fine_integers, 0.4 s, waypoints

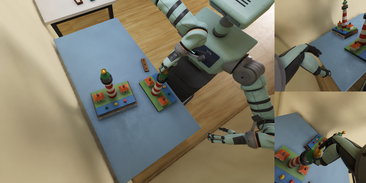R 408 -32 299, 0 0 -100, 97 -23 0, 22, tips 12 16 104, 13 64 106, 6 37 62. L 412 335 220, -13 -42 -90, -96 30 0, 59, tips 12 -4 104, 18 -76 105, 4 -75 105. Base. Camera 749 113 819, -29 -27 -92, -76 65 5
40756,-3245,29936,24646,19442,-75,2197,1235,1567,10418,1276,6364,10572,563,3684,6200,41189,33513,22016,16353,-22191,3757,5929,1220,-355,10448,1779,-7554,10543,353,-7534,10512,0,0,0

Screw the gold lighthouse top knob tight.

40837,-3336,29866,16579,26688,-68,988,1244,2543,10419,1272,5264,10542,564,3705,6240,41239,33383,22028,16364,-22198,3726,5962,1225,-343,10447,1772,-7522,10539,358,-7519,10513,-5,-1,3
